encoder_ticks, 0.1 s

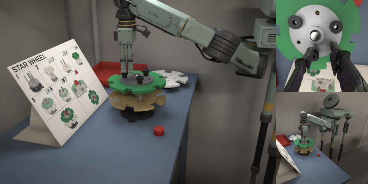R joints -72 112 72 80 70 111 159, 687 248 1062, -1 0 -100, -10 99 0, 35. Torso joints 609. Base. Camera 371 1198 1380, 26 -88 -39, -96 -28 -1
1226,3321,2866,2963,2845,3309,3854,35,609,0,0,2048

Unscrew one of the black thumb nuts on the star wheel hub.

1267,3311,2877,2952,2863,3297,3895,35,609,0,0,2048
